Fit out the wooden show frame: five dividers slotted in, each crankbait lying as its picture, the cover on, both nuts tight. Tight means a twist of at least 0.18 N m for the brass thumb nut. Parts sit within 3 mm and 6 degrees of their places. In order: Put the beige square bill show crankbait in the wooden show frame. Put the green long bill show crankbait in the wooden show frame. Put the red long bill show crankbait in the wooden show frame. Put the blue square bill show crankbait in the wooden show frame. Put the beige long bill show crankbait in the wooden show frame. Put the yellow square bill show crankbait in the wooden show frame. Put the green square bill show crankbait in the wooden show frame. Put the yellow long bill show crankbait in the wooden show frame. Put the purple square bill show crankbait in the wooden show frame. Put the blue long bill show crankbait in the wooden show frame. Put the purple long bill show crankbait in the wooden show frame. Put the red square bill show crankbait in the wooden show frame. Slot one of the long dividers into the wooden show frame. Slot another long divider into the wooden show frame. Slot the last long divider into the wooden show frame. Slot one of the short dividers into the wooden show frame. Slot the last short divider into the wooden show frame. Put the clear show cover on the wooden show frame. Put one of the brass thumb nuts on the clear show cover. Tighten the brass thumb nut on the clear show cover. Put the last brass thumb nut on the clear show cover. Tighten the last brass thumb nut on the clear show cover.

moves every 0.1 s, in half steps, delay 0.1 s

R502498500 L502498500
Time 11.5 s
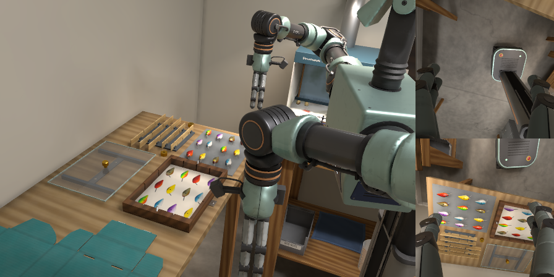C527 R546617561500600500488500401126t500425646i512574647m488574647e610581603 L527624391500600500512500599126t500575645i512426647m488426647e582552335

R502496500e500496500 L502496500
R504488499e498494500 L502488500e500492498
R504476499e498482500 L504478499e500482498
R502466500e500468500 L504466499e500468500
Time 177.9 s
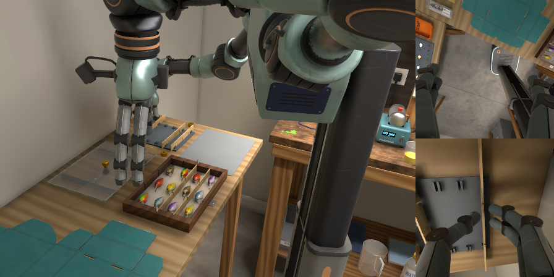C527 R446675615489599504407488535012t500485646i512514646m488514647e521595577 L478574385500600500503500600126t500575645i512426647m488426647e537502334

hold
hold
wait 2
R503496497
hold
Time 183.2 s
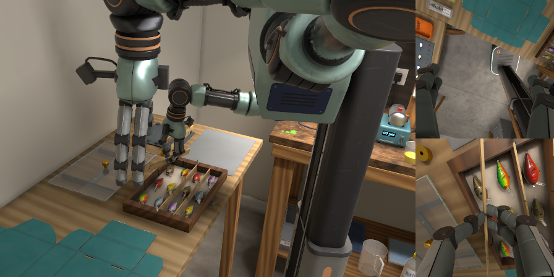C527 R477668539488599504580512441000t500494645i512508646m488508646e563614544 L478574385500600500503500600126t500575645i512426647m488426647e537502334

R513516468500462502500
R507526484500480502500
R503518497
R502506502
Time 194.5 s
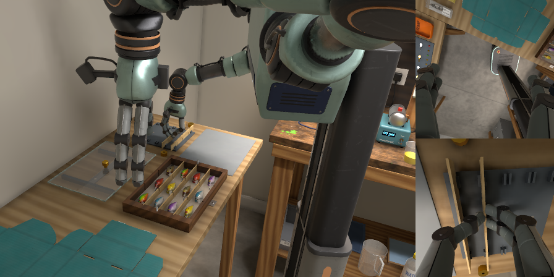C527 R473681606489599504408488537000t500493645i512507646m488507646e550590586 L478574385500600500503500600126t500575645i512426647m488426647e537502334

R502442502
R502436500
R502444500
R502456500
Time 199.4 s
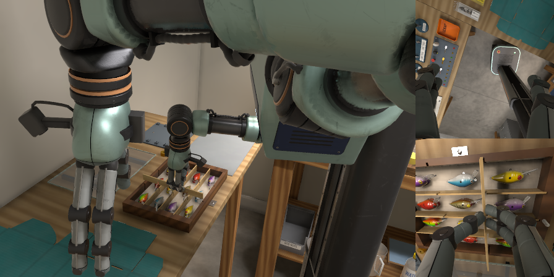C527 R488672505502599515463515408000t500493645i512507646m488507646e566614501 L475574345500600500503500600126t500575645i512426647m488426647e535502294

R503512495
R503512497500500502500
R502508498
hold
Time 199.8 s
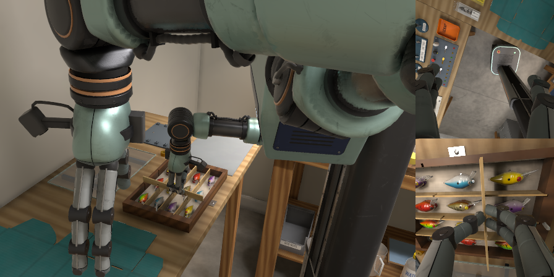C527 R488674505501599516462515409000t500493645i512507646m488507646e567614500 L475574345500600500503500600126t500575645i512426647m488426647e535502294

R502502500
hold
R504502501500500498500
R504502501499500494500
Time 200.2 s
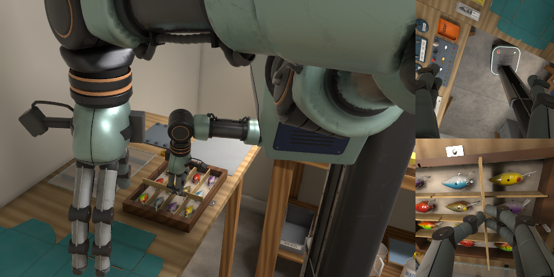C527 R488675504501599516462515408000t500493645i512507646m488507646e567614499 L475574345500600500503500600126t500575645i512426647m488426647e535502294

R502502502497500495500
R500502500495500497500
R500502500494500499500
R503504505483500506500
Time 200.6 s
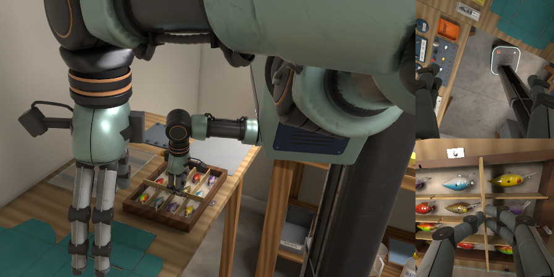C527 R488675504504599514463514408000t500493645i512507646m488507646e565614500 L475574345500600500503500600126t500575645i512426647m488426647e535502294

R504506509472500512500
R506506511468500513500
R506506511472500512500
R506504507483500508500
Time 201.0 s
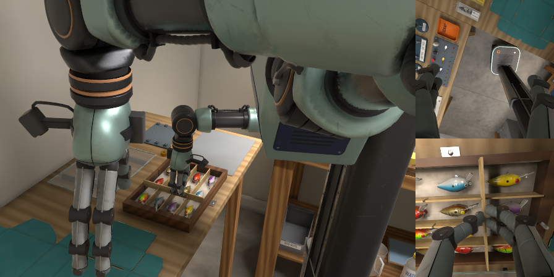C527 R489676505498600497463497407000t500493645i512507646m488507646e568608516 L475574345500600500503500600126t500575645i512426647m488426647e535502294

hold
hold
hold
hold
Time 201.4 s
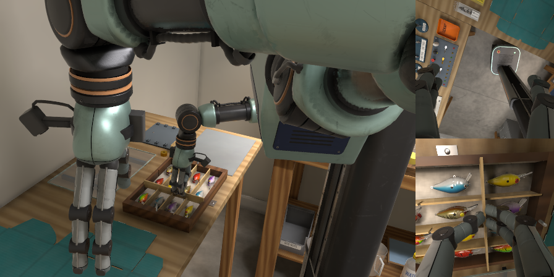C527 R489677506495599490463489408000t500493645i512507646m488507646e569604523 L475574345500600500503500600126t500575645i512426647m488426647e535502294

R502504502498500502500t500521488i500482490m500482490
R502508502495500503500t500517491i500485492m500485492
R500506502t500514493i500487494m500487494
Rt500512495i500489495m500489495
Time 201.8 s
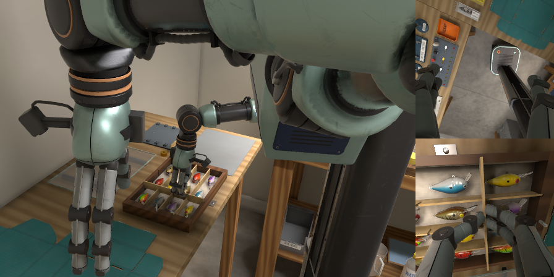C527 R489678506494599488463487408000t500493645i512507646m488507646e569603524 L475574345500600500503500600126t500575645i512426647m488426647e535502294

R498502502t500510496i500490496m500490496
Rt500509496i500491496m500491496
R497502503
R497500503t500509496i500492496m500492496
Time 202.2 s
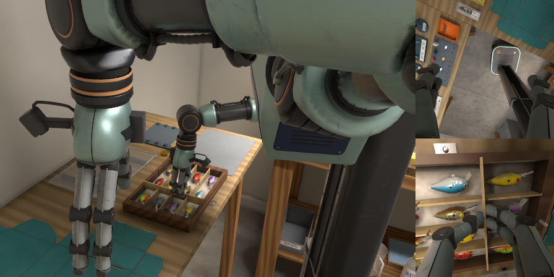C527 R489678506494599488463486408000t500492645i512507646m488507646e569603524 L476574345500600500503500600126t500575645i512426647m488426647e535502294

Rt500508496
R498500500m500492497
R500502500i500492497
R502504500502500500500t500508497m500493497
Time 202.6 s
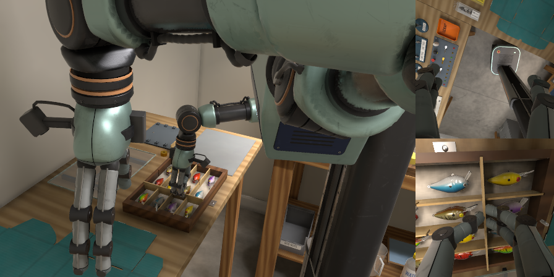C527 R488678506494599488463486408000t500492645i512507646m488507646e569603524 L476574345500600500503500600126t500575645i512426647m488426647e535502294

Ri500493497
hold
hold
hold
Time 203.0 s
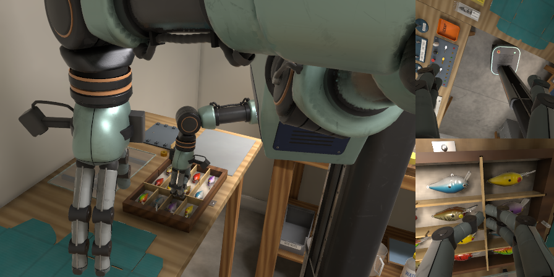C527 R488679506494599488463487408000t500492646i512507646m488507647e569604523 L475574345500600500503500600126t500575645i512426647m488426647e535502294

R502506500502500500500
R502512500504500499500
R502508500
R502502500
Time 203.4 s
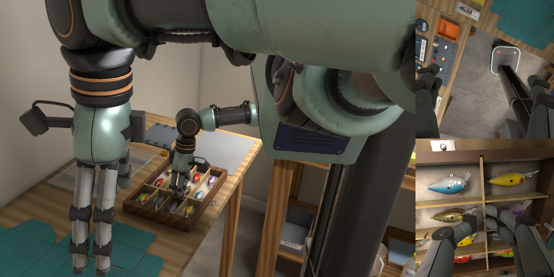C527 R488681506495599490463489408000t500492646i512507646m488507646e569605521 L475574345500600500503500600126t500575645i512426647m488426647e535502294

hold
hold
R500500500t500504499i500496499m500497499
R500498498t500499500i500499500m500499500
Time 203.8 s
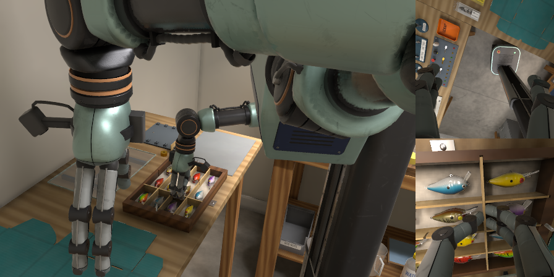C527 R488681506495599490463489408000t500492646i512507646m488507647e569605520 L475574345500600500503500600126t500575645i512426647m488426647e535502294

R498496498t500498500i500502500m500502500
R497494497t500497500i500503500m500503500
R497490497t500497500i500504500m500504500
R500486498t500495499i500505500m500506500
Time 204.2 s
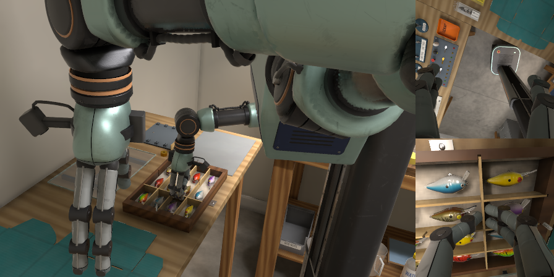C527 R488680506495599490463489408004t500488646i512509647m488509647e569606520 L475574346500600500503500600126t500575645i512426647m488426647e535502294

R502482502i500504500
R505480503i500503500
R505486503t500499500i500502500
hold
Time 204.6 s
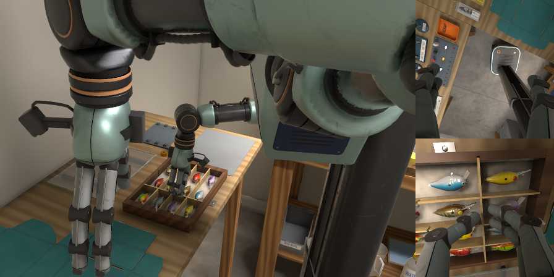C527 R488676506495599490463489408013t500484645i512513647m488514647e569604522 L475574345500600500503500600126t500575645i512426647m488426647e535502294

hold
Rt500501500
hold
hold
R500500502
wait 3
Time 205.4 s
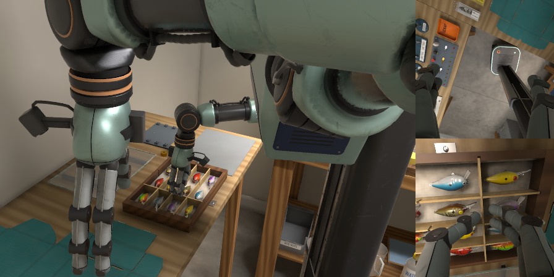C527 R488676506495599490463489408012t500485645i512514647m488514647e569604523 L475574345500600500503500600126t500575645i512426647m488426647e535502294

R502482508500504500500
R500468518500508500500
R497476550500522500500
R491492582500540500500
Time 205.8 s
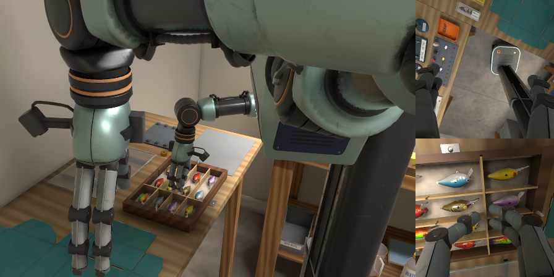C527 R488672509494599491459489409012t500485645i512514647m488514647e568601528 L475574345500600500503500600126t500575645i512426647m488426647e535502294

R488498611498554500500
R488498630498562500500
R488498638498564500500
R491498635500564500500
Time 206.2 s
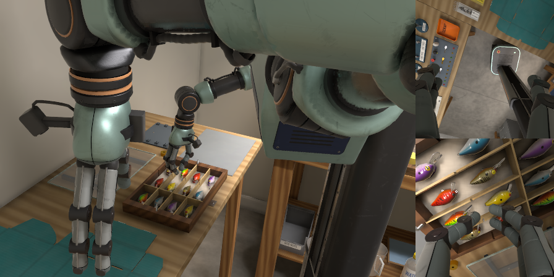C527 R484672533491599493426489433012t500485645i512514647m488514647e562583549 L475574346500600500503500600126t500575645i512426647m488426647e535502294

R494496639500564500500
R497498634500562500500
R499498633500560502500
R501498635500560502500
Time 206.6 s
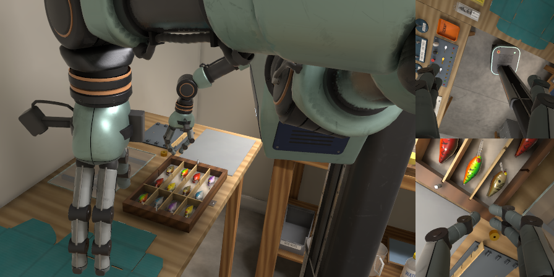C527 R482672563489599497404489475012t500485645i512514647m488514647e554569558 L475574346500600500503500600126t500575645i512426647m488426647e535502294

R504498638500560502500
R507498634500560500500
R509498617502552500500
R510502592502542500500
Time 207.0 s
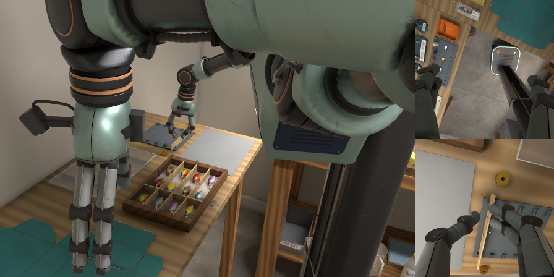C527 R482672593488599501403488519012t500485645i512514647m488514647e549573557 L475574346500600500503500600126t500575645i512426647m488426647e535502294

R509512559502528500500
R505518530502516500500
R505514511
hold
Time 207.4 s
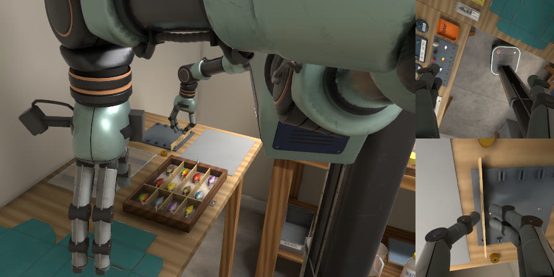C527 R482674604488599503408488537012t500485645i512514647m488514647e542580554 L475574346500600500503500600126t500575645i512426647m488426647e535502294

hold
R502498498
R500500498
R498514492
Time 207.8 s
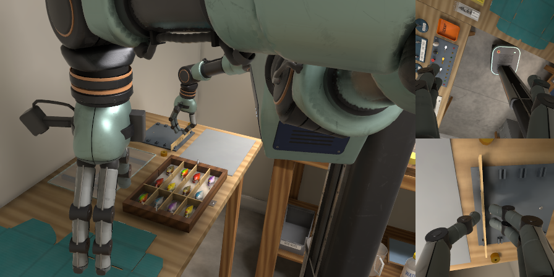C527 R483675604488599504408488536012t500485645i512514647m488514647e541581553 L475574346500600500503500600126t500575645i512426647m488426647e535502294

R497528486
R498528490
R499518496
R502508500
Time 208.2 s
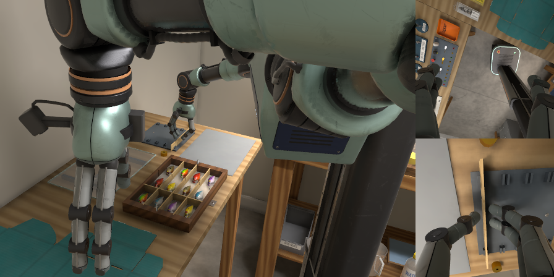C527 R482680603489599504408488536012t500485645i512514647m488514647e539585551 L475574346500600500503500600126t500575645i512426647m488426647e535502294

R504502499
hold
Rt500504500i500496500m500496500
Rt500505500i500495500m500495500
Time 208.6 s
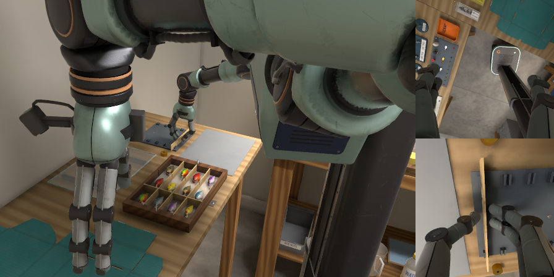C527 R482681603488599504408488536012t500485645i512514647m488514647e538586550 L475574346500600500503500600126t500575645i512426647m488426647e535502294

Ri500495500m500495500
Rt500505500i500495500m500494500
Rt500505500i500495500m500495500
Rt500505500i500495500m500495500
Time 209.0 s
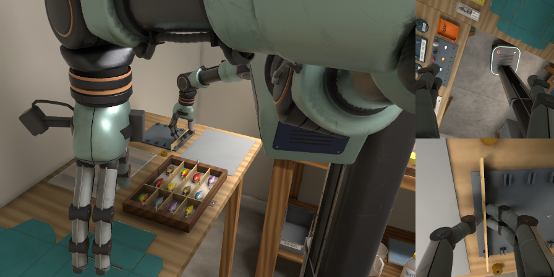C527 R482681603489599504408488536001t500490646i512509647m488509647e538586550 L475574346500600500503500600126t500575645i512426647m488426647e535502294

Rt500505498i500496498m500496498
Rt500514492i500489494m500489494
Rt500522486i500482490m500482490
Rt500524485i500481490m500480490
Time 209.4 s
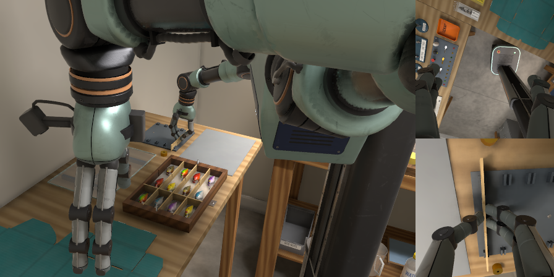C527 R482681603489599504408488536000t500492645i512507646m488507647e538586550 L475574346500600500503500600126t500575645i512426647m488426647e535502294

Ri500481490m500480490
hold
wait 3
R502496498
hold
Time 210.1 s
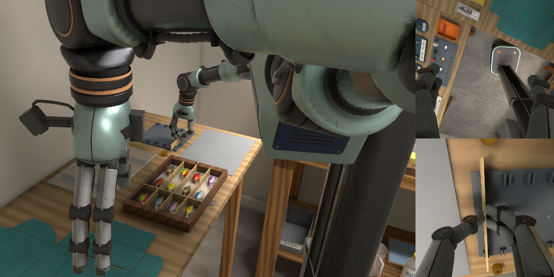C527 R482681603489599504408488536000t500493645i512507646m488507646e538586550 L475574346500600500503500600126t500575645i512426647m488426647e535502294

hold
hold
R502476500
R502454498
R498440484500492498500
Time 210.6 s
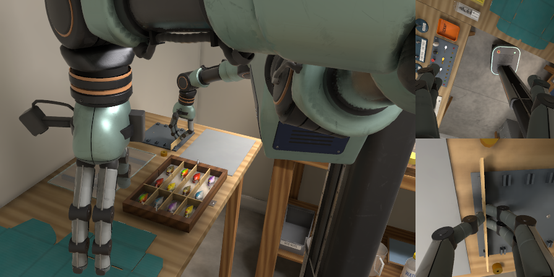C527 R482679603489599504408488536000t500493645i512507646m488507646e539584551 L475574346500600500503500600126t500575645i512426647m488426647e535502294

R494438464499480496500
R490458435499462494500
R488484406500446490500
R497496386501434487500
